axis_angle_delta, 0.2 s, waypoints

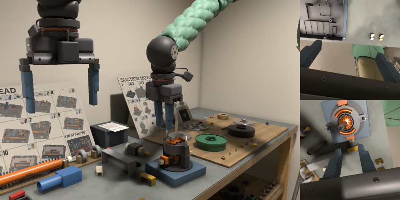R 529 85 995, 1 -7 -100, -100 0 -1, 33. L 456 407 1107, 0 0 -100, 0 -100 0, 110. Base. Camera -29 580 1204, 77 -61 -18, -62 -79 1

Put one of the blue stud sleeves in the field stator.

right position: 0.8 -0.6 4.0; rotation: 0.58 0.81 0.02 0.9
left position: 0.0 0.0 0.0; rotation: 0.77 -0.64 -0.01 0.1
base: 0.0 0.0 0.0
